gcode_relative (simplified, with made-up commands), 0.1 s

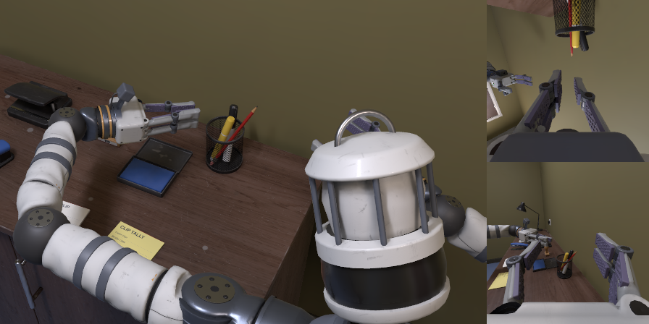R 461 168 986, 36 93 9, 93 -36 0, 86. L 467 466 911, 68 -73 -11, 74 67 6, 20. Camera -400 8 1799, 65 25 -72, 40 -91 5

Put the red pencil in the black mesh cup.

T2 G91 G1 X-7.0 Y6.9 Z8.0
